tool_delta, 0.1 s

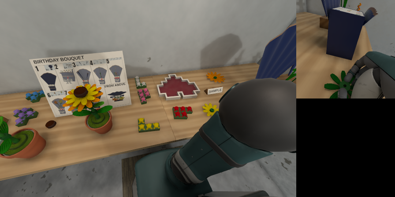R 518 506 354, 0 88 48, 100 0 1, 8, tips 18 29 106, 18 61 108, 6 44 74. Base. Head -12 49. Camera 507, 0 75 66, 100 0 0

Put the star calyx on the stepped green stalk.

R500500500500500500497t500502499i500499499m500500497 B500500500
